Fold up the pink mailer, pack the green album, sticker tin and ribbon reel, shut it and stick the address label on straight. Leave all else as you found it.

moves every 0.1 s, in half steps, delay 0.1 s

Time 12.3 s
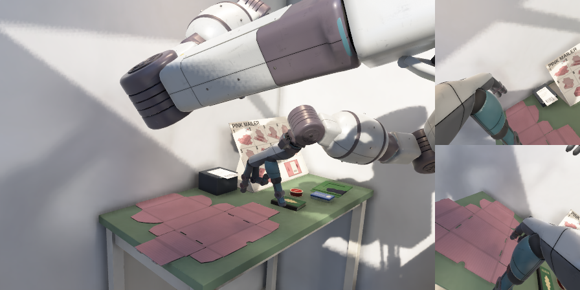C512 R536585487500600500429500570085t521486652i522629653m508555593e665552500 L505513516500600500571500429119t522514652i530370654m506370654e475506404

hold
hold
hold
hold
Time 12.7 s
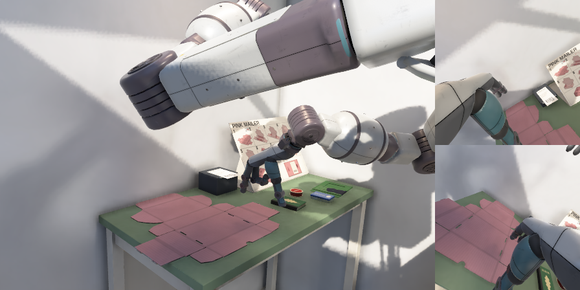C512 R536585487500600500429500570085t521486652i522629653m508555593e665552500 L505513516500600500571500429119t522514652i530370654m506370654e475507404

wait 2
Rt500503501i499490502 L493524485500514500500
Rt500506501i500487502 L487548471500530500500
Rt500509501i500486501 L480564460500538500500
Rt500510500i500489500 L480560460500538500500
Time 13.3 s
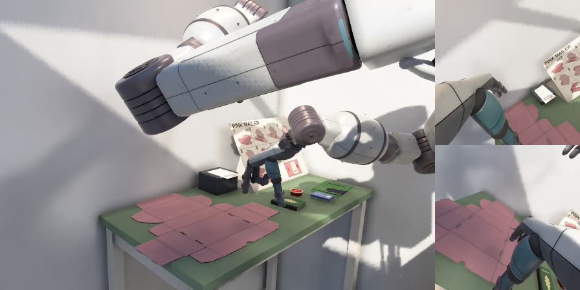C512 R536586487500600500429500570078t522489653i521620654m508555593e665552500 L504518513500600500564500423119t522514652i530370654m506370654e473510399

Rt500510500i500490500 L480560462500538500500
Rt500510500i500490497 L483564463499538498500
Rt500510500i501489491 L483562463501538498500e479526418
Rt500510500i502490486 L482562462501536498500
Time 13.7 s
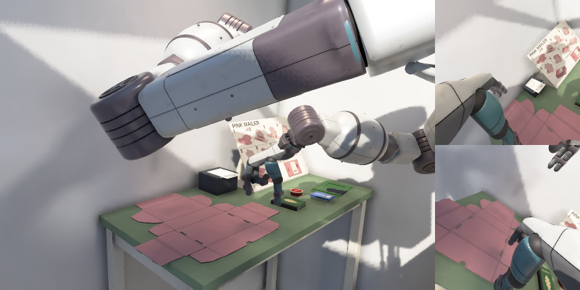C512 R536585487500600500429500570057t522502653i522605654m508555593e665552500 L500530506499600499541500409119t522514652i530370654m506370654e468517384

Rt500510495i502491485 L480562460500536500500
Rt501511487i501497492 L482564462499538498500
Rt502510483i501497496 L483562463499538498500
Rt502509485i501497498 L481560464501538498500
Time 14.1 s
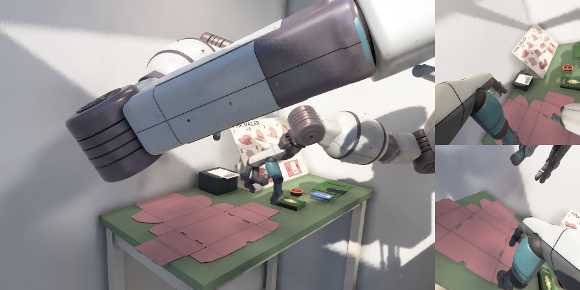C512 R536585487500600500429500570036t523517648i524592637m508555593e665552500 L497543498499600500516500401119t522514652i530370654m506370654e465521369

Rt501504492 L481562464502538499500
Rt500503497 L480562462500536500500
Rt500502499 L482562462499536498500
Rt500499502i500498500m500500499 L482562462499536498500
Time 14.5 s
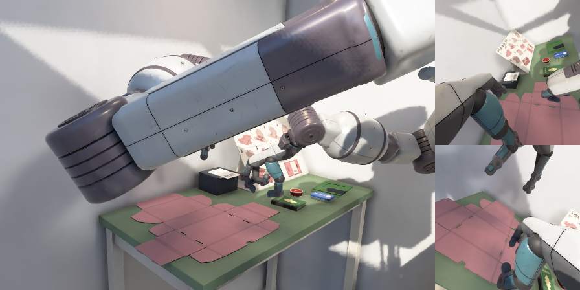C512 R536585487500600500429500570027t524525633i525590635m508555593e665552500 L493555491499600500489500401119t522514652i530370654m506370654e464525357

Rt501504499i501494499m500500497 L483562463499538498500
Rt500501500i500500501m500499500 L481560464500538500500
Ri500502500m500500501 L483560463500538500500
L483562463500536500500
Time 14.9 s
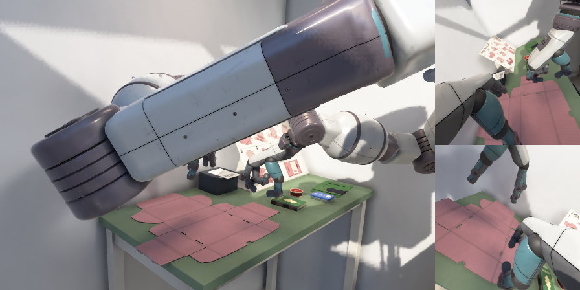C512 R536585487500600500429500570022t525528633i526586635m508554591e665552500 L490568483499600500463500407119t522514652i530370654m506370654e464527349

L481562464499536498500
L483558465498534499500e503506489
R500500500498500501500 L489536478498522501500e498500494
hold
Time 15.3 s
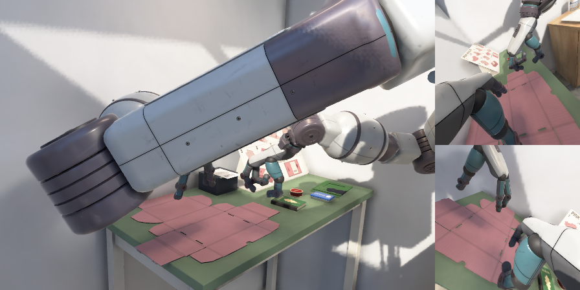C512 R536585487500600500429500570024t524527634i525589635m508555593e665552500 L486580475500600500441500419119t522514652i530370654m506370654e464529345

R502500499 L500500500500502500500
hold
hold
hold
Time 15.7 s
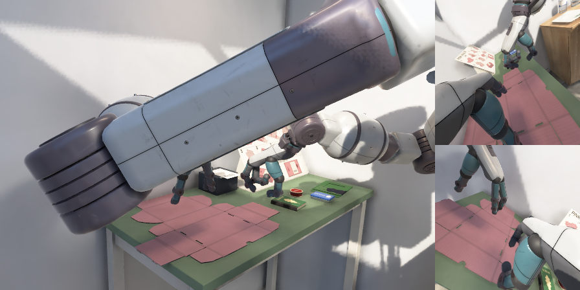C512 R536585487500600499429500570024t524527634i525589635m508555593e665552500 L485582474499600500437500422119t522514652i530370654m506370654e464528344

Ri505492504m499498491
Ri505486495 L500500500
Ri504486494m499497492
Ri502486493m500497494
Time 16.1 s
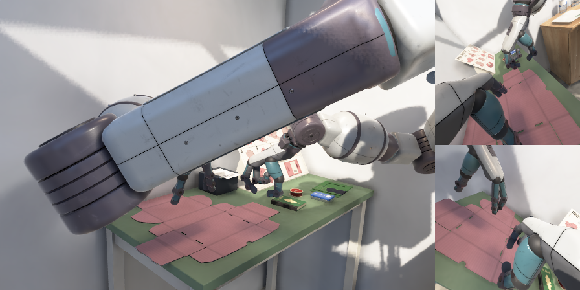C512 R536585487500600499429500570018t524527634i530578633m508553585e665552500 L485582474500600500437500422119t522514652i530370654m506370654e464528345

Ri501488492
Ri500488491m500499498
Ri499489491
Ri499490490
